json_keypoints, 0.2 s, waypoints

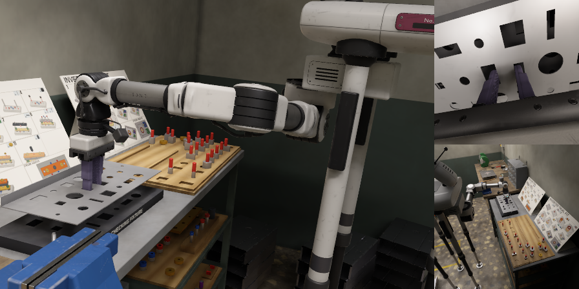R 622 392 937, 1 -1 -100, -16 99 -1, 28. Camera -30 1107 1294, 42 -87 -25, -89 -45 9
{"arm": {"points": [620.9, 393.4, 1057.4, 625.5, 368.5, 937.7, 617.6, 416.0, 937.2]}}

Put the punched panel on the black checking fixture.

{"arm": {"points": [613.2, 411.3, 1047.1, 615.9, 400.9, 927.1, 612.6, 420.6, 927.0]}}
